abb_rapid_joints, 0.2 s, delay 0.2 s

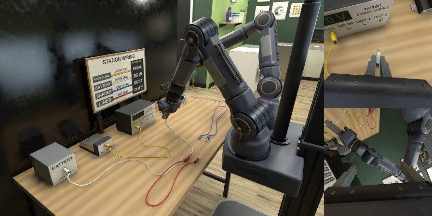R joints 2 17 -1 102 51 84 85, 396 -72 1167, -16 94 -31, -93 -4 36, 110. L joints -17 37 -3 111 -57 15 43, 514 77 916, 43 -16 -89, -35 -94 0, 10. Torso joints 529. Base. Camera -54 914 1398, 53 -75 -39, -82 -57 -1
T_ROB_R: MoveAbsJ [2.2,16.6,-1.2,102.1,50.6,83.6,84.7], vmax, fine, tool0;
T_ROB_R: g_MoveTo 110.0;
T_ROB_L: MoveAbsJ [-17.4,37.4,-3.4,111.2,-56.8,15.4,43.4], vmax, fine, tool0;
T_ROB_L: g_MoveTo 10.3;
Set_torso [529.4];
Set_base [0.0,0.0,0.0];

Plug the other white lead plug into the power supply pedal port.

T_ROB_L: MoveAbsJ [-19.4,44.9,-13.6,101.6,-54.2,16.3,56.3], vmax, fine, tool0;
T_ROB_L: g_MoveTo 0.3;
